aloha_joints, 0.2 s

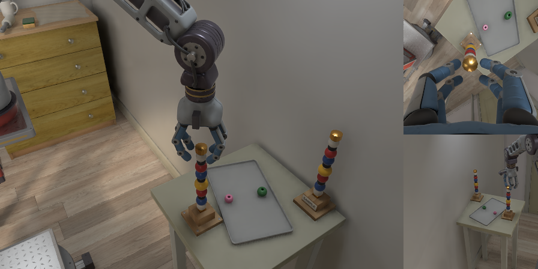R joints 50 42 87 0 52 -8, 593 -484 269, 0 1 -100, 74 -68 -1, 34, tips 19 -25 146, 18 25 146, -18 24 147, -18 -25 147. Torso joints 552. Camera 297 -957 761, 42 66 -62, 84 -54 0
[0.879, 0.728, 1.515, 0.003, 0.906, -0.139, 0.27, 0.019, -0.025, 0.146, 0.018, 0.025, 0.146, -0.018, 0.024, 0.147, -0.018, -0.025, 0.147, 0.552]

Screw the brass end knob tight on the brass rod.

[0.871, 0.745, 1.482, -0.003, 0.923, -0.669, 0.27, 0.019, -0.025, 0.147, 0.018, 0.025, 0.147, -0.018, 0.024, 0.147, -0.018, -0.025, 0.147, 0.552]
